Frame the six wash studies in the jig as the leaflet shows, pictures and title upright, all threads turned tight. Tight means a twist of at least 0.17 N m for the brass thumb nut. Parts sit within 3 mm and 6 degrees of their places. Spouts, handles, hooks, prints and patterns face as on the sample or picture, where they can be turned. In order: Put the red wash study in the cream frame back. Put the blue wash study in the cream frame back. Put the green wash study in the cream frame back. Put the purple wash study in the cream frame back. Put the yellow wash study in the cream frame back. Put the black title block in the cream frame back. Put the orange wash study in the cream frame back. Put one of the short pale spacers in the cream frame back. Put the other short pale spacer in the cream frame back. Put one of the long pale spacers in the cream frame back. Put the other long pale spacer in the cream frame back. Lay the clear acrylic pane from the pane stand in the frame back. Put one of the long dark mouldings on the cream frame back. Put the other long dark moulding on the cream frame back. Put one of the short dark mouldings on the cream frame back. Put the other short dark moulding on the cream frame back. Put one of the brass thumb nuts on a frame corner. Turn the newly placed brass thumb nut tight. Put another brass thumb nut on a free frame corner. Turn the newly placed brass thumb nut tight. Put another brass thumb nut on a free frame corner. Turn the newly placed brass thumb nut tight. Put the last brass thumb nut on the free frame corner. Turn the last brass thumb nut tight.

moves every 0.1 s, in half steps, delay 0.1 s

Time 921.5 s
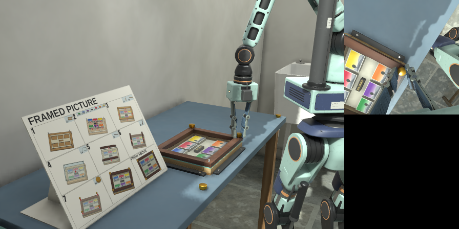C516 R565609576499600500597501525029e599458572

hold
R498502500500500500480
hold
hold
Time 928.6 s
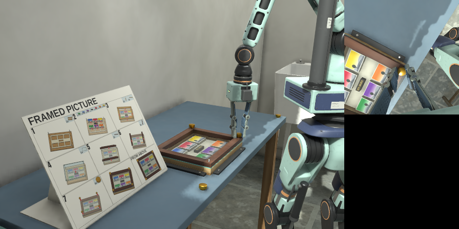C516 R565609576499600500597501525022e598458572

hold
hold
R502502500500500500480
hold
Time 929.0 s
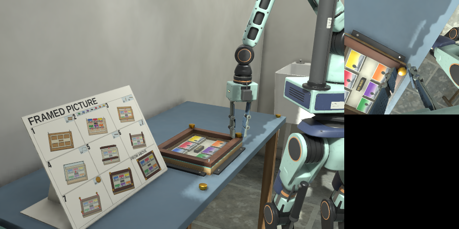C516 R564609576499600500597501525032e599458573

hold
hold
hold
hold
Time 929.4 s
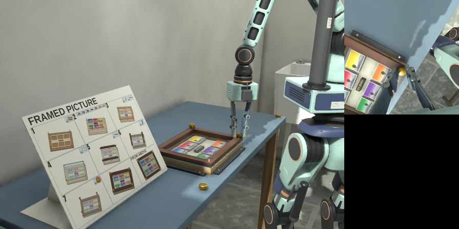C516 R565609576499600500597501525022e599458573

hold
hold
R500500500500500500510
hold
hold
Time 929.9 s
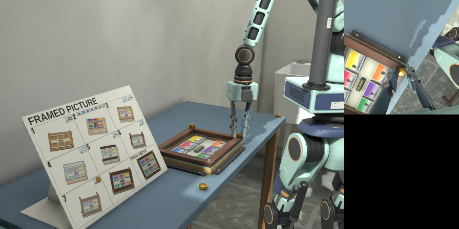C516 R565609576499600500597501525032e599458573

R500502500
R500502500500500500480
hold
hold
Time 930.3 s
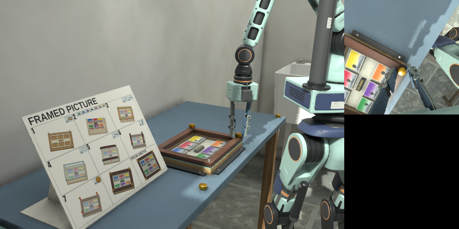C516 R565609576499600500597501525026e599458573

hold
hold
hold
hold
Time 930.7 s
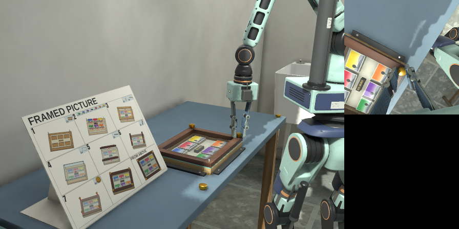C516 R565609576499600500597501525022e599458573

hold
R498500500500500500510
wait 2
R502502500
R502502500500500498480
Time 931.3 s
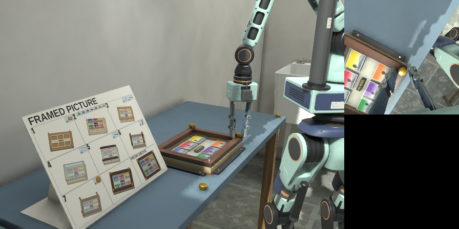C516 R564609576499600500597501525032e599458573

hold
hold
hold
hold
